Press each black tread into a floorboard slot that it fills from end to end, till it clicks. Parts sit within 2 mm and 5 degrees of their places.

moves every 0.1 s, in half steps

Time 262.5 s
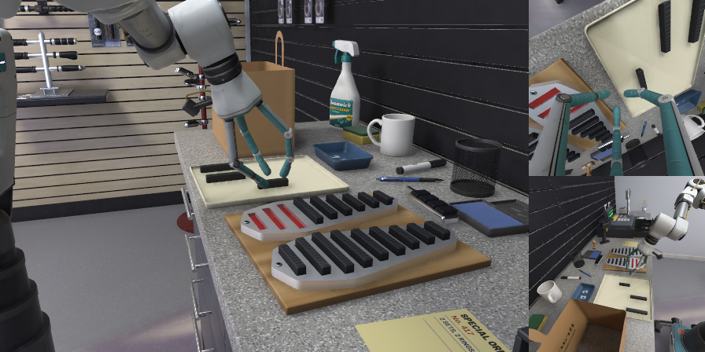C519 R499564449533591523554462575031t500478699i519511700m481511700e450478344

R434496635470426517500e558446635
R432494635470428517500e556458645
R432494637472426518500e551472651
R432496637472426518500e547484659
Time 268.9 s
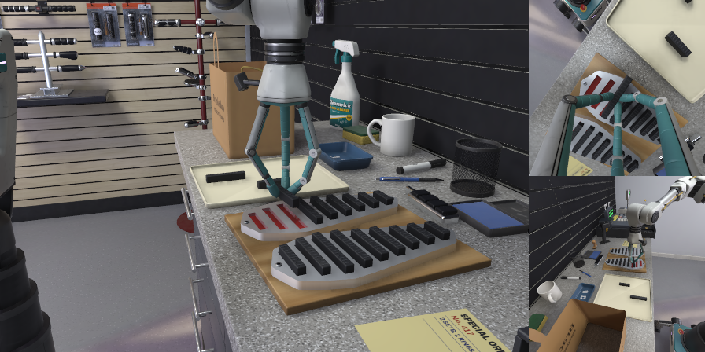C519 R505563423499600500591500541010t500487699i507508698m491507698e451468352

R510520474498516498500
R504520490
R500514496
hold
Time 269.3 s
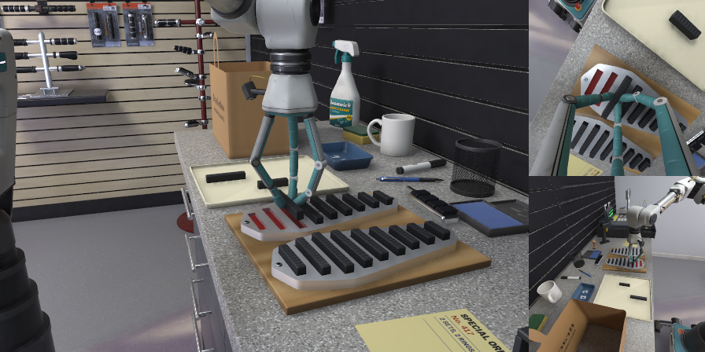C519 R507566420500600500594500534010t500487699i507508698m491507698e451470351

hold
hold
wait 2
R502502500502500502500
R508506498502498502500
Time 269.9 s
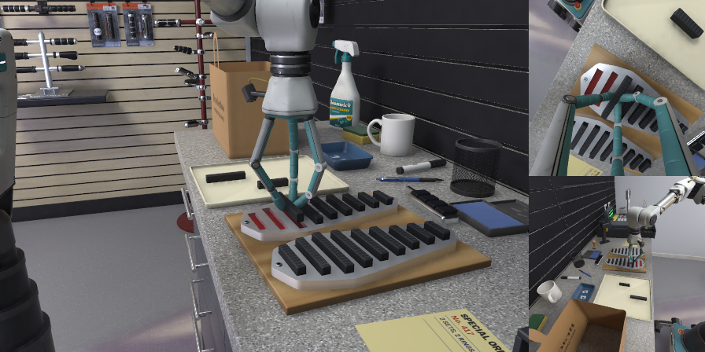C519 R507567419500600500594500534010t500487699i507508698m491507698e451470351

R508510498
R504510500
R500508502502498500500
hold
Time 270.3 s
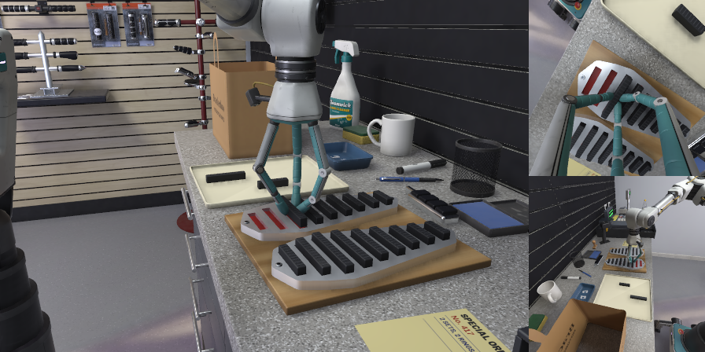C519 R508569419499600501594501535010t500487699i507508698m491507698e452472351

hold
R498500502500500500500
hold
hold
R498500502
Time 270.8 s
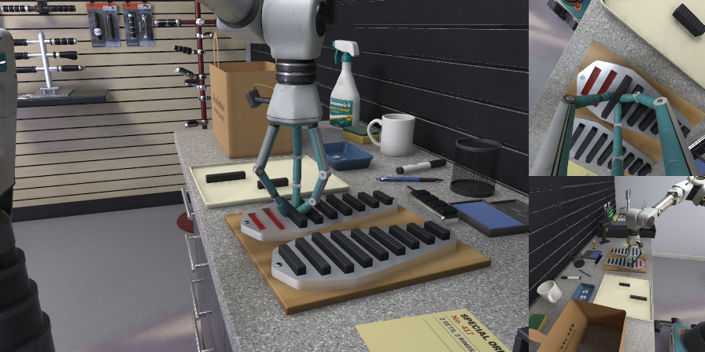C519 R508570419499600501593501535010t500487699i507508698m491507698e452472350

hold
hold
hold
Rt500502500i504499501m498499501
R498496502t500501500i501500500m499500500
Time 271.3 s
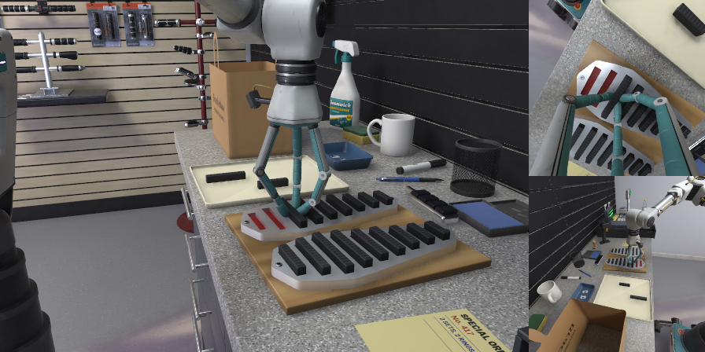C519 R508570419499600501593501535011t500487699i507508698m491507698e452472350

Rt500499500
Ri501500500m499500500
R498496502t500499500i502500500m498500500
R498492502t500498500i503501500m497501500
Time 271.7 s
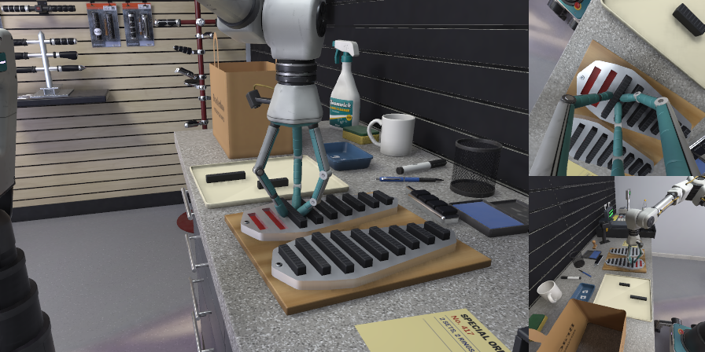C519 R508570419499600501593501535014t500485700i508509698m491509698e452472351

R498482502t500495499i507502500m494502500
R498472504t500494500i507502501m493502501
R492470514500492500500t500496500i507501501
R486472528500482500500i504500501
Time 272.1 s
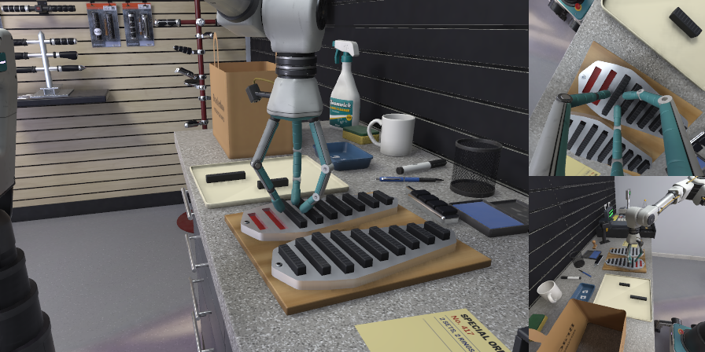C519 R508567420499600501593501536028t500479699i516511699m483511699e451471350

R471480552500464500500e510490524
R459486577500446498500m499500500e515488536
R446492599500430498500i501500500e523490548
R438494613500420498500e527492556
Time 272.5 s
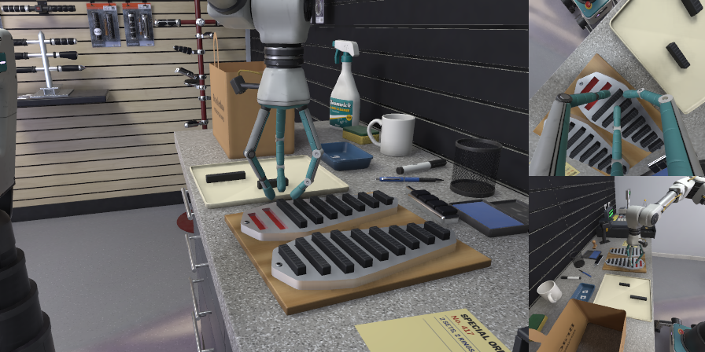C519 R503564429499600501582500557029t500479699i518511699m482511699e453469355

R434496617500416500500
R432498621500414500500
R432498621500414500500
R432498621500414500500e533504579
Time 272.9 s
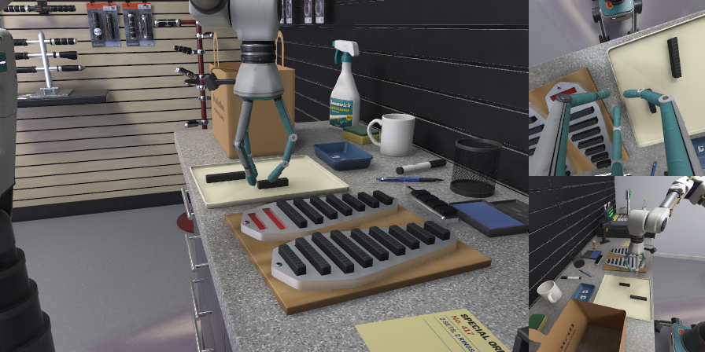C519 R495564445499600500553500585030t500479699i518511699m482511699e458468366

R432498621500414500500e531504583
R432498621500414500500e527502586
R436500613502420500500
R442504601502428500500
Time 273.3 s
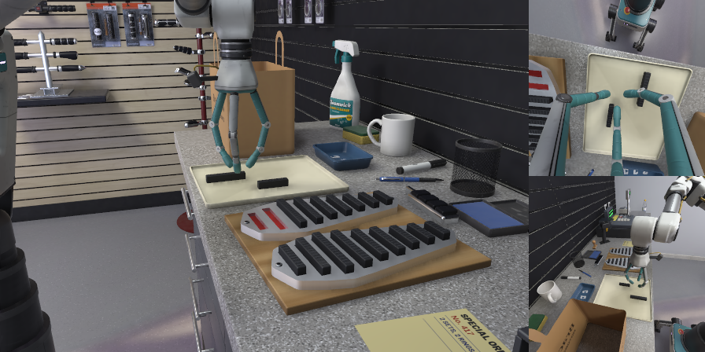C519 R483564466499600499504501600030t500479699i518511699m482511699e462468380

R455510583502442500500
R465516563500454498500
R475522544500470498500
R484522526500482500500
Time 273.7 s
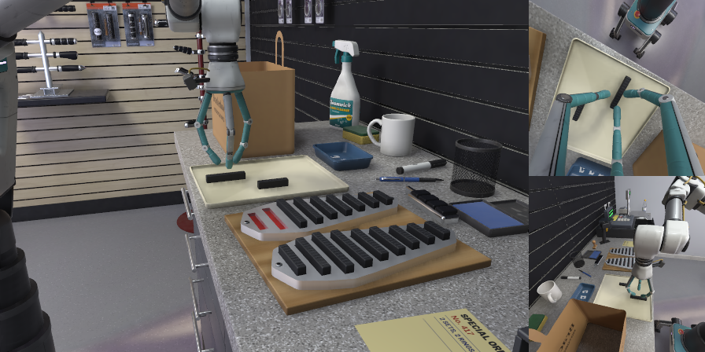C519 R477567477500600499476501597030t500479699i518511699m482511699e465471389

R490518514
R496512506502496500500
hold
hold
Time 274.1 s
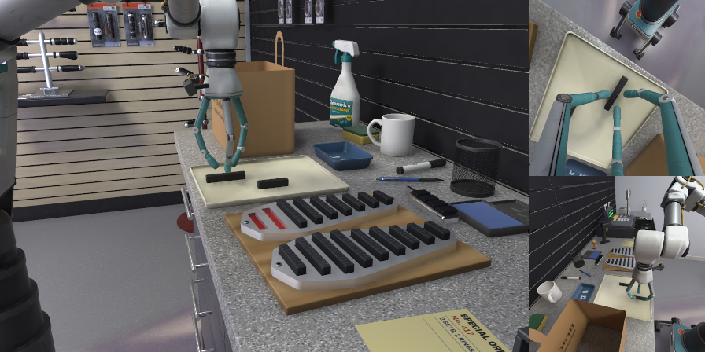C519 R477569479500600500473500596030t500479699i518511699m482511699e466473391

hold
hold
R496510502e500500500
R496518502
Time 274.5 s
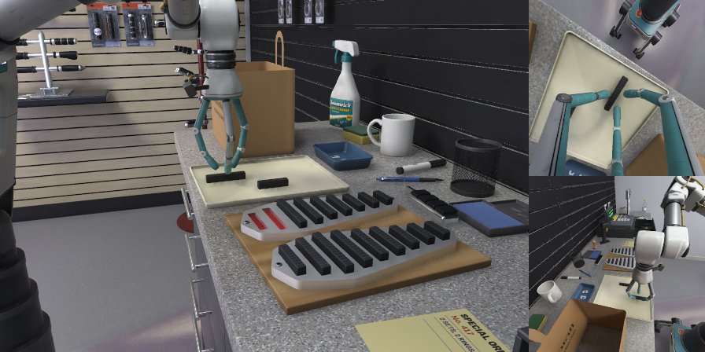C519 R476570479500600500473500596030t500479699i518511699m482511699e466473390

R496524502
R498522502
R498516502
R498510502
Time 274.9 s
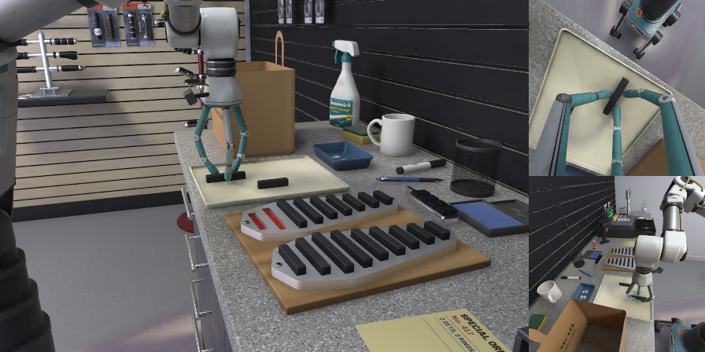C519 R476573479500600500473500596030t500479699i518511699m482511699e467474391

hold
hold
hold
hold
Rt500510500i493496500m507496500
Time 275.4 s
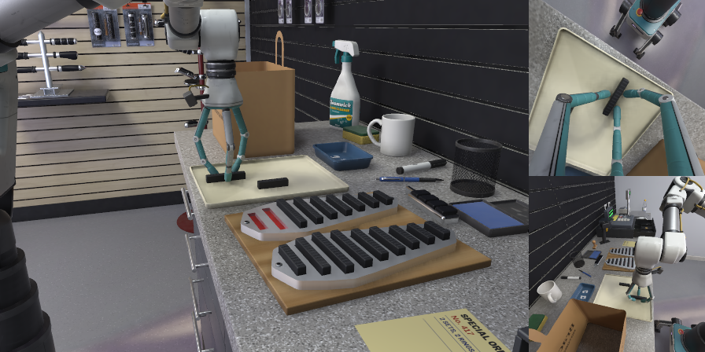C519 R476574479500600500473500596030t500479699i518511699m482511699e467474391

hold
Rt500508500
Rt500506499i496497500m503497500
Rt500509499i496496500m504495500
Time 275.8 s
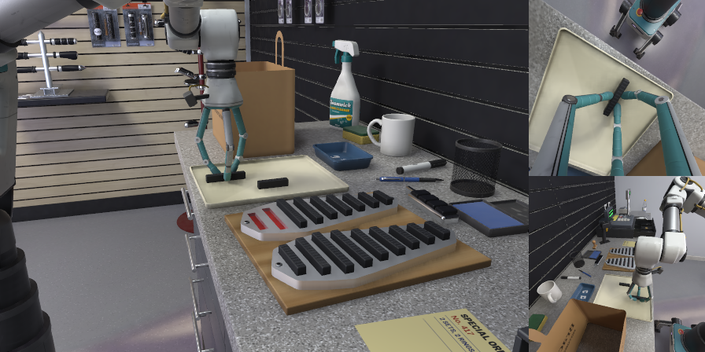C519 R476574479500600500473500596017t500486700i513508700m487508700e467474391

Rt500512498i494494500m506494499
Rt500515497i494492499m506492499
R498500502t500517495i493491497m507491497
Rt500518493i493490495m507490495
hold
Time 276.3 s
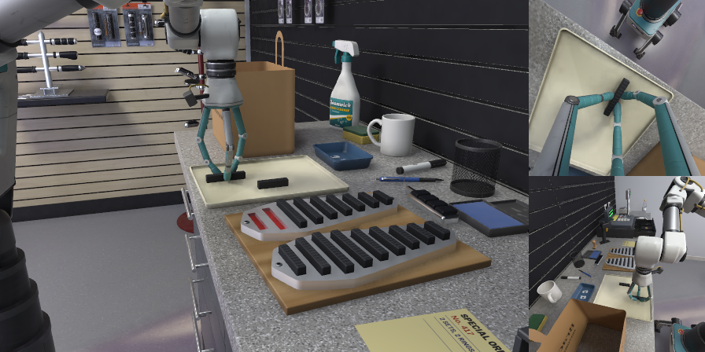C519 R476574478500600500473500596014t500488701i511508700m489508700e467474391

hold
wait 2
R498480502
R498462500500502500500
R502444490500508500500
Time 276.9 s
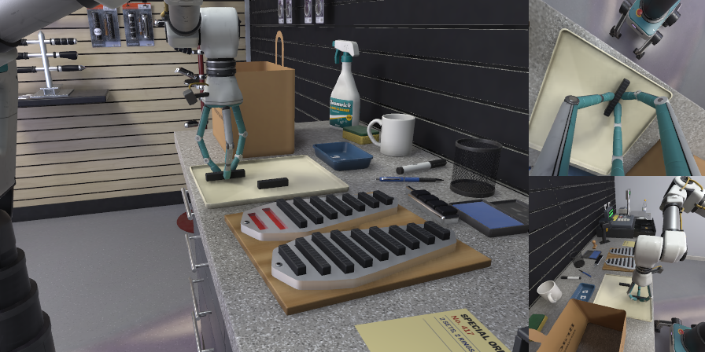C519 R476572479500600500473500596014t500488700i511509700m488509700e467473391

R506440476498518500500
R517448450498536500500e479470450
R527460424498554500500e475472434
R536476401500572500500e471478416
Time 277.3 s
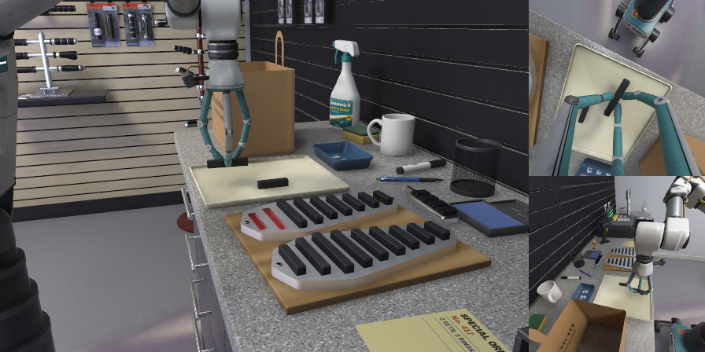C519 R479564472500600500488500599014t500488700i511509700m488509700e464469385

R542486387500582500500e468484403
R544494381500586500500e466490401
R544498379498588500500e464494403
R544498379498588500500e462498405
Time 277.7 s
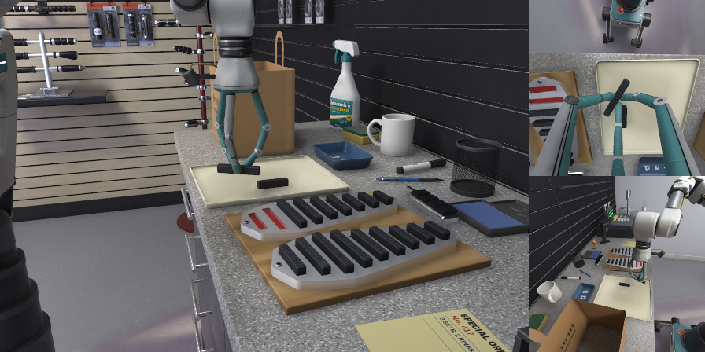C519 R486563454500600500532500595011t500488700i508509699m491509699e458467370

R544498379498588500500e462502411
R544498379498588500500e459504415
R544498381498588500500e459506421
R542498387498582500500e463510429
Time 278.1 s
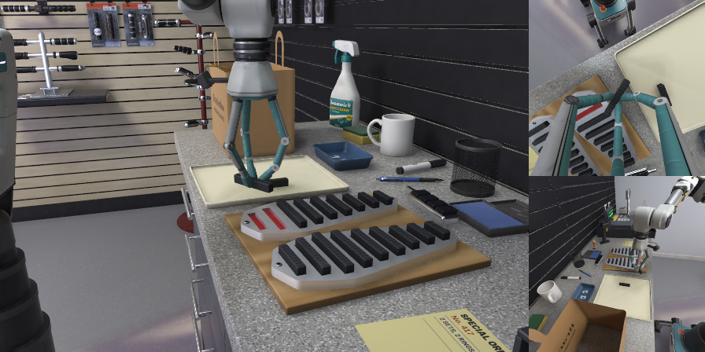C519 R493563435500600500572500570011t500488700i508509699m491509699e452467356

R538498399498574500500e467508441
R529502418498560498500
R521508438498546498500
R513514460498530498500
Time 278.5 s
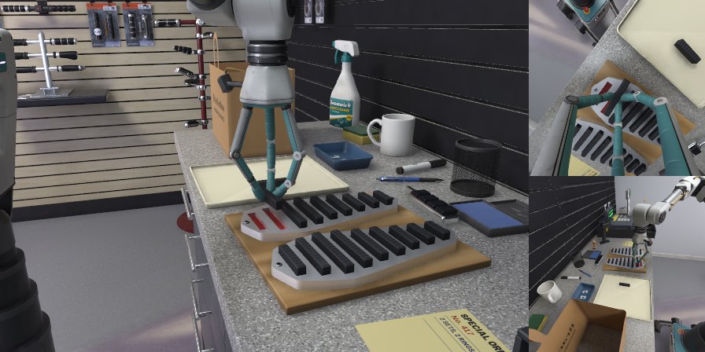C519 R499564421500600500592500540011t500488700i508509699m491509699e447468348

R508518476498518500500
R504516488
R500512496
R498506500500502498500
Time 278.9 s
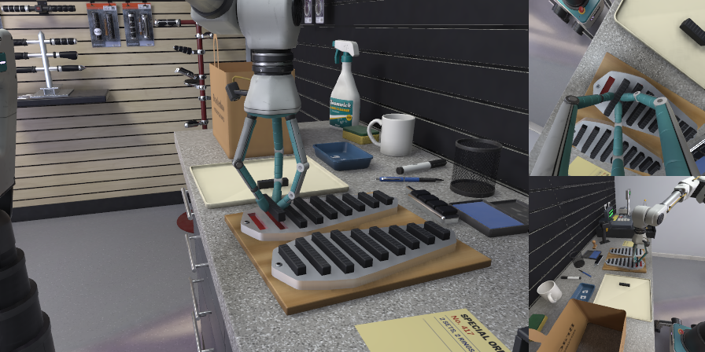C519 R500566417500600499595501533011t500488700i508509699m491509699e447469347

hold
hold
hold
hold
R502500500500500502500
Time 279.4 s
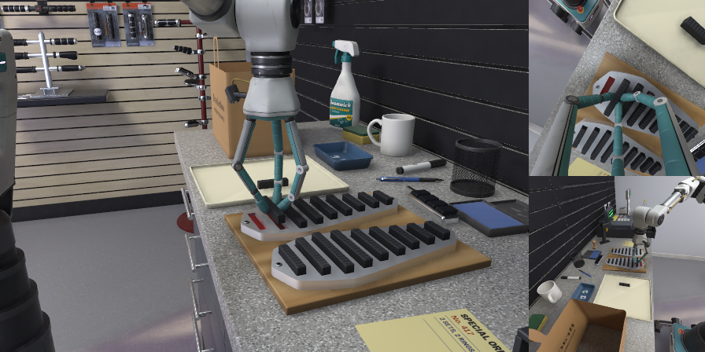C519 R500567417500600500595500532011t500488700i508509699m491509699e447469346

R506504498
R506510498
R502512500
R498510502
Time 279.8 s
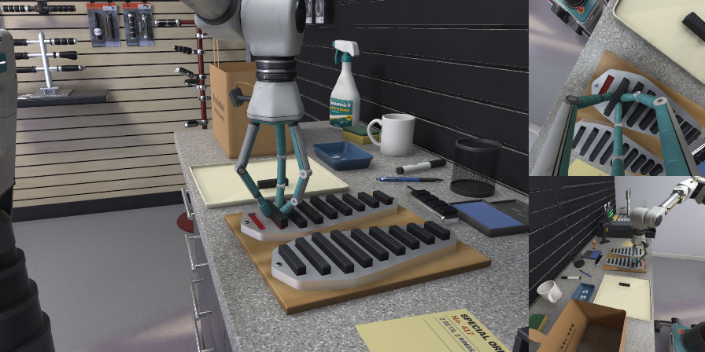C519 R501569417499600500595501532011t500488700i508509699m491509699e448470347

R496508502
hold
R498502502
hold
Rt500501499i505496501m495496502
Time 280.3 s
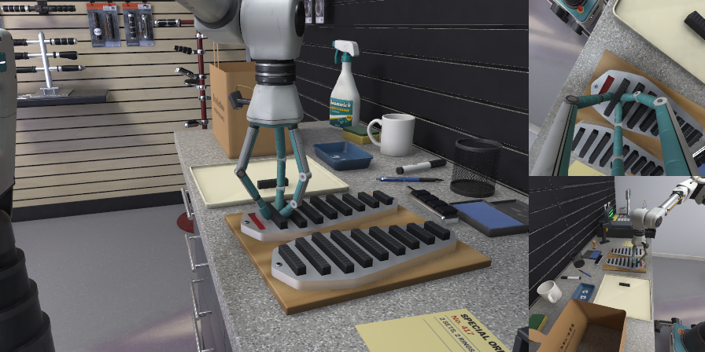C519 R501570417499600500595501532011t500488700i508509699m491509699e448471347

Rt500502498i508494501m492494502
Rt500503497i510492501m490492502
Rt500504498i505497501m495497501
R496498502t500503500i500499500m498499500
R498498502t500501501i498502500m501502500
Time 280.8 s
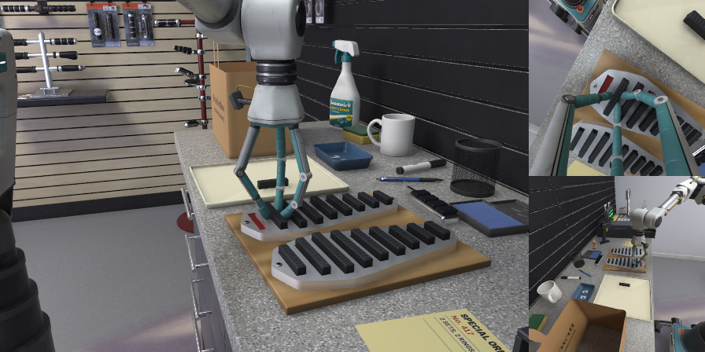C519 R501570417500600500595501532016t500486700i512508700m489508700e448471347

Rt500500501i499502500m500502500
R500498502t500498500i501501500m498501500
Rt500497500i502501500m497501500
R500494502t500494500i505502500m495502500
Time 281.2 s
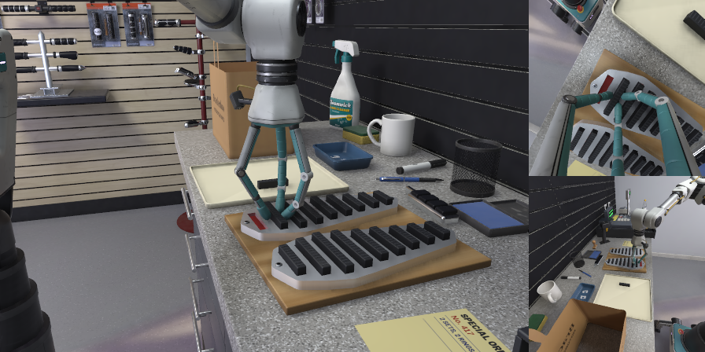C519 R501570417499600500595501532018t500484700i512510700m488510700e449471347

R498484502t500491500i508503500m493502500
R498472504500498500500t500493499i507501500m495501500
R498468512500490500500t500498499i503500500m497499500
R498472522500480500500t500502500e504490514
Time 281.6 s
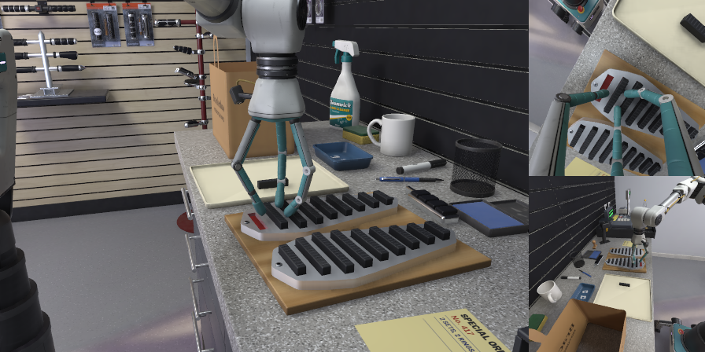C519 R501567417499600500594501533033t500476700i519512700m482512700e448470347

R497480544500464500500t500502500i499499500e516492528
R499486566500446500500e525496540
R499492584500430500500e537504553
R498496596500420500500e541506561
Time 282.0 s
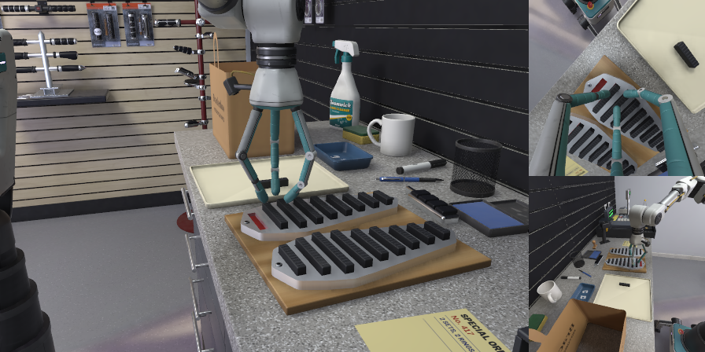C519 R501564424499600500586501551030t500478700i518511700m482511700e451469353

R498498602500414500500e543510567
R498498604502412500500e543512571
R496498604502412500500
R498496604502412500500
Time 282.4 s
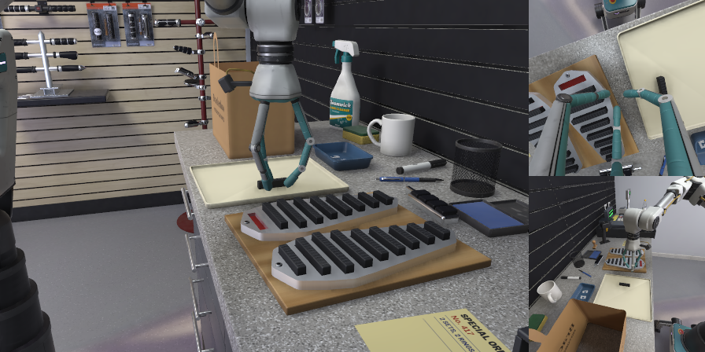C519 R502564439499600499555501584030t500478700i518511700m482511700e458470364

R496498604502410500500
R496498602502412498500e535522571
R498500596502418498500e531520571
R497502586502426498500e525518562
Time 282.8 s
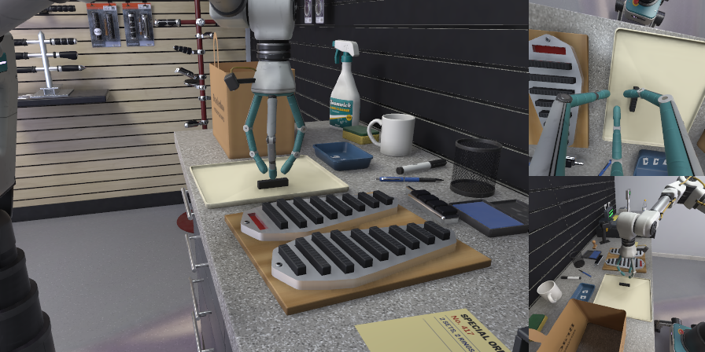C519 R501564455499600500511500599030t500478700i518511700m482511700e463473375

R497508572500440500500
R497516554500454500500
R497522536500468500500
R498524522
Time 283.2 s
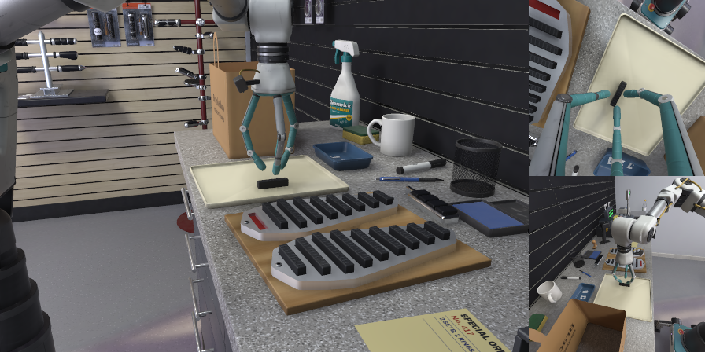C519 R501567466500600500477500597030t500478700i518511700m482511700e467476383

R498518512
R498512506500496498500
hold
hold
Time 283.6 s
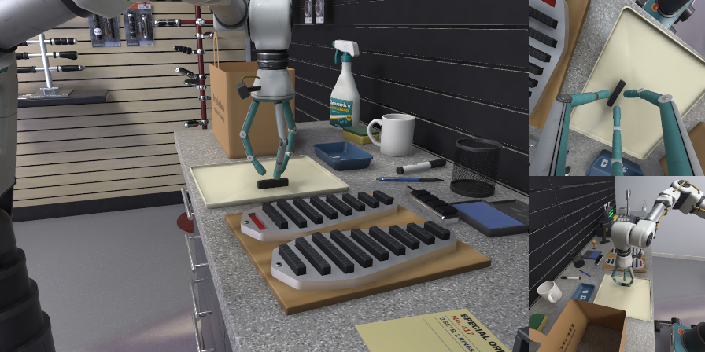C519 R502569467500600500473500596030t500478700i518511700m482511700e467477384

hold
hold
R496508500
R496518500
R496524500
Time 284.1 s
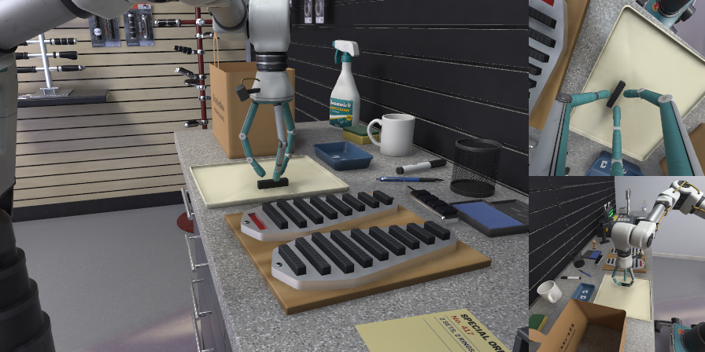C519 R501571467500600500473500596030t500478700i518511700m482511700e468478384

R498522502
R498516502
hold
hold
